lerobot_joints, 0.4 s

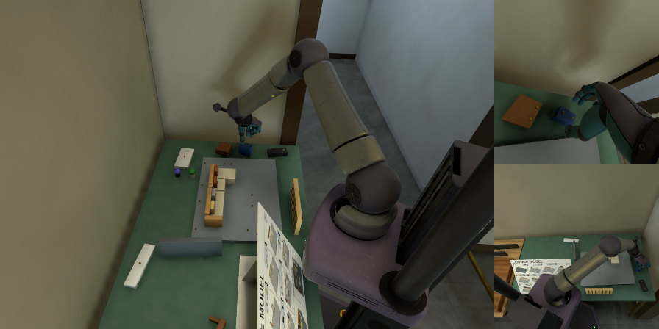R joints 38 62 16 78 106 -45 -67, 550 -367 87, -1 1 -100, 3 -100 -1, 50, tips 15 14 125, 24 79 125, 6 79 126, -10 40 66, -22 39 60. Torso joints 795. Base. Camera 112 560 889, 31 -67 -68, -89 -45 4
{"j1.pos": 38.2, "j2.pos": 62.1, "j3.pos": 15.6, "j4.pos": 78.0, "j5.pos": 105.6, "j6.pos": -45.2, "j7.pos": -66.7, "grip.pos": 52, "thumb_x.pos": 14.8, "thumb_y.pos": 14.0, "thumb_z.pos": 124.6, "index_x.pos": 24.1, "index_y.pos": 78.8, "index_z.pos": 125.3, "middle_x.pos": 6.3, "middle_y.pos": 79.4, "middle_z.pos": 125.8, "ring_x.pos": -10.0, "ring_y.pos": 39.8, "ring_z.pos": 66.3, "little_x.pos": -21.7, "little_y.pos": 38.8, "little_z.pos": 59.8, "t1.pos": 794.6, "forward.pos": 0.0, "left.pos": 0.0, "turn_left.pos": 0.0}

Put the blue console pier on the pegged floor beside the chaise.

{"j1.pos": 36.8, "j2.pos": 66.4, "j3.pos": 13.5, "j4.pos": 76.7, "j5.pos": 102.3, "j6.pos": -43.0, "j7.pos": -61.8, "grip.pos": 42, "thumb_x.pos": 14.8, "thumb_y.pos": 18.9, "thumb_z.pos": 124.7, "index_x.pos": 24.1, "index_y.pos": 75.0, "index_z.pos": 125.3, "middle_x.pos": 6.3, "middle_y.pos": 75.4, "middle_z.pos": 124.8, "ring_x.pos": -10.0, "ring_y.pos": 40.8, "ring_z.pos": 66.3, "little_x.pos": -20.7, "little_y.pos": 38.8, "little_z.pos": 59.8, "t1.pos": 794.6, "forward.pos": 0.1, "left.pos": -0.2, "turn_left.pos": 0.0}
